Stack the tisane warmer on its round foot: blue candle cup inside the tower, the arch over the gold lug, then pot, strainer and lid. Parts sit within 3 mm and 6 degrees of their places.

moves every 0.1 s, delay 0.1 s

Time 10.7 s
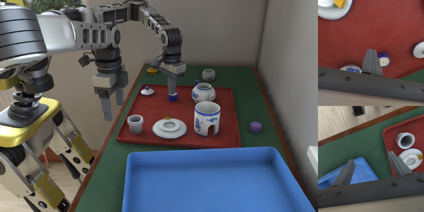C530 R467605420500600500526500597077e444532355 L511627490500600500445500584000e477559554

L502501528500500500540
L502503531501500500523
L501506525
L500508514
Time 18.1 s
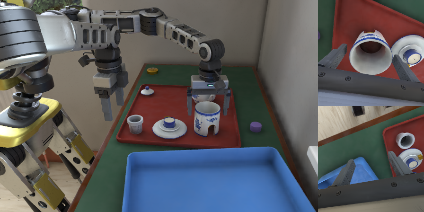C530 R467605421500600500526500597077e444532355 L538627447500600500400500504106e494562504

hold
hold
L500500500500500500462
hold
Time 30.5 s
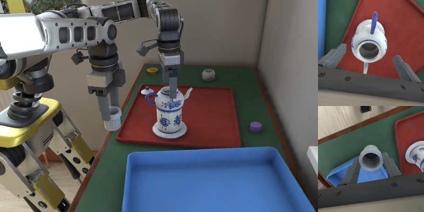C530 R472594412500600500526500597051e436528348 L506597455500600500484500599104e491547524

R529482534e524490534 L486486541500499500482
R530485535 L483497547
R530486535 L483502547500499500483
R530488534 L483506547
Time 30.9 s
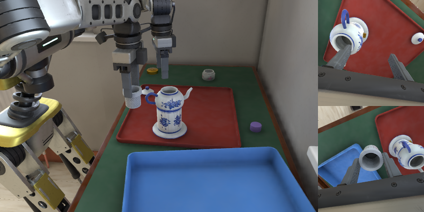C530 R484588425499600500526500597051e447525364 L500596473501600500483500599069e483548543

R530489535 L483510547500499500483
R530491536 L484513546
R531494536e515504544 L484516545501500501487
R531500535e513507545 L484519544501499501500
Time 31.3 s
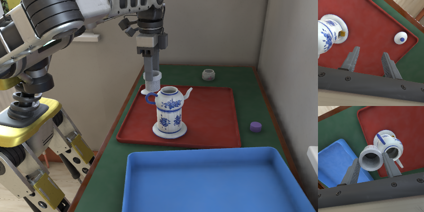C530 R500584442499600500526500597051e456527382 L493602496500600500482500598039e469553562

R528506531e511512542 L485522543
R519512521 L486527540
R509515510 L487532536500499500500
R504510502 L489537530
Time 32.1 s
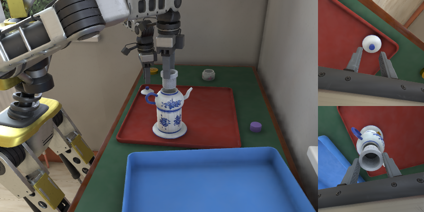C530 R507590450500600500526500597051e460532395 L485629519500600500480500598039e443562577

hold
hold
hold
R499504500 L501503500
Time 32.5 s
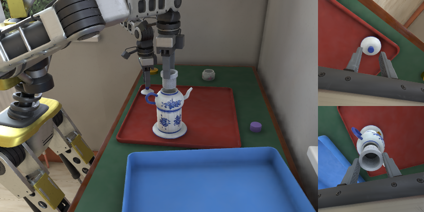C530 R507590450500600500526500597051e460532395 L485630519500600500480500598039e443562577

R499508499 L501507500
R500512499 L500509500
R500513500 L500508500
R500514501 L500507500
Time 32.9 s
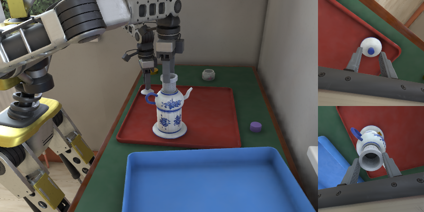C530 R507594450500600500526500597051e461534395 L485633519500600500480500598039e444562576

R500514500 L500506500
R500515500 L500505500
R500514500 L500503500
R500510500 L500503500
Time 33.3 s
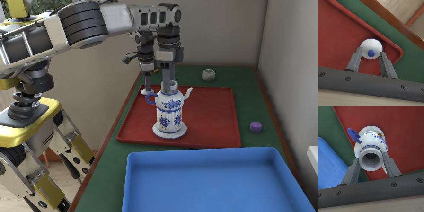C530 R507602450500600500526500597051e462537394 L485635519500600500479500598039e445562576

R500505500 L500503500
hold
hold
R500501500500500500516 L500500500500500500461
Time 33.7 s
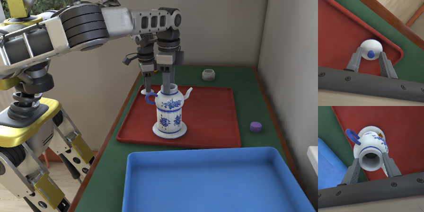C530 R507602450500600500526500597051e462538394 L485636519500600500479500598039e445562576

hold
R500500500
hold
hold
hold
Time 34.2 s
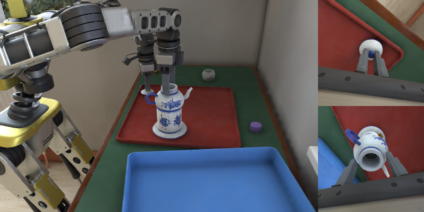C530 R507602450500600500526500597067e462538394 L485636519500600500479500598014e445562576

R497487496 L502486495
R491475490 L504471489
R480477477 L507463479
R471486466e485480457 L510462470e530492488
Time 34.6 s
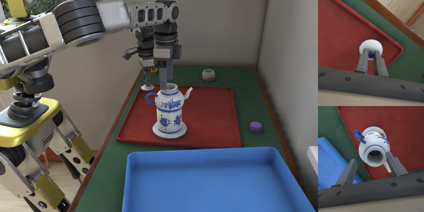C530 R500594443500600500526500597067e459533387 L488623513500600500479500598014e449561575

R467492460e482482453 L513463464
R465495459e479487453 L514465463
R465497459e477492455 L513467461
R466499460e474495456 L514468460
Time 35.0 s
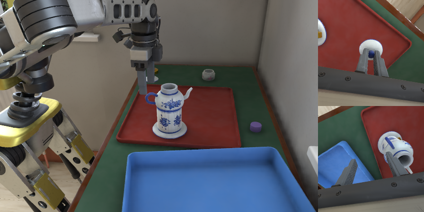C530 R486592428501600500526500597067e449526367 L492610498500600501479499598014e466556565

R466500459e472497458 L514469459
R465500459e469500458 L514471459499500500500
R465500460e466503460 L515473458
R467501462e465506464 L515474457
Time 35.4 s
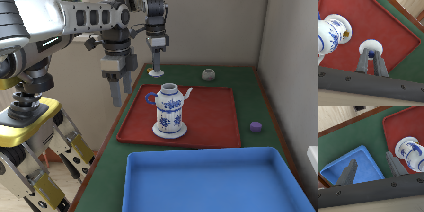C530 R470592411501600500526500597067e435526349 L498597479500600500479500598014e480548549

R474502469e470507472 L516476456
R482501479 L516479455
R491501490 L516487454
R497500497 L516496457
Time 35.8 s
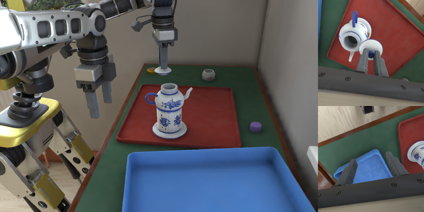C530 R462592401500600500526500597067e424529340 L504587459500600500479500598014e488542528

L511508471
L505516486
L502513496
hold
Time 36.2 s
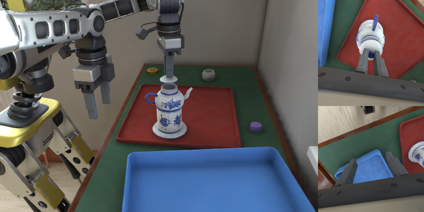C530 R462592401500600500526500597067e424529340 L507592450500600500479500598014e491544520

hold
hold
L500503501
L501507502
L501509501
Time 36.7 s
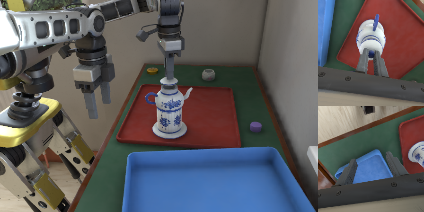C530 R462592401500600500526500597067e424529340 L507594450500600500479500598014e491545520

L500508500
L500506500
L500505500500500500516
hold
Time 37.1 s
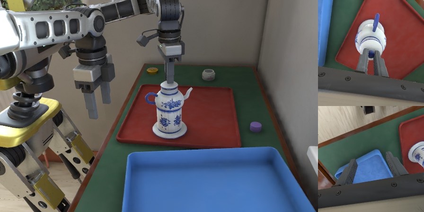C530 R462592401500600500526500597067e424529340 L507596450500600500479500598023e491546521

hold
hold
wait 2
L501487502
L502474505
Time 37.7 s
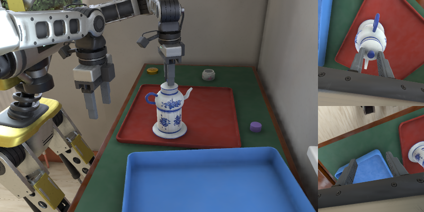C530 R462592401500600500526500597067e424529340 L507596450500600500480500598030e491546521

L508472517
L514476530e492490520
L517481537e490492524
L517486537
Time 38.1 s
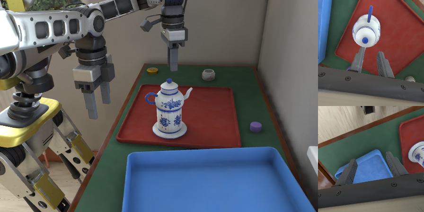C530 R462592401500600500526500597067e424529340 L512584460500600500479500598030e488541529

L514491529
L509494519
L504498509
hold
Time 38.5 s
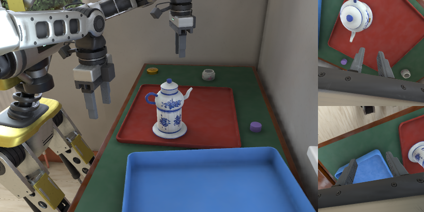C530 R462592401500600500526500597067e424529340 L517581471500600500479500598030e486542534

L500500500
hold
hold
hold
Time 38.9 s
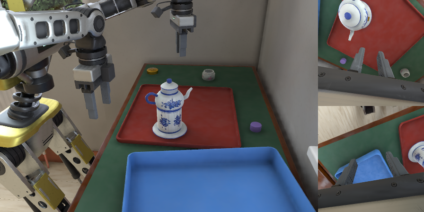C530 R462592401500600500526500597067e424529340 L517581471500600500479500598030e486542534

hold
hold
hold
hold
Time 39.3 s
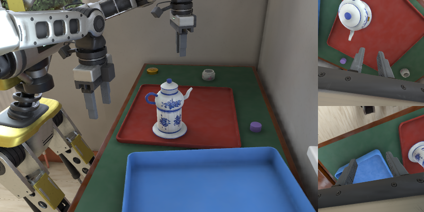C530 R462592401500600500526500597067e424529340 L517581471500600500479500598030e486542534

hold
hold
hold
hold
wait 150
done
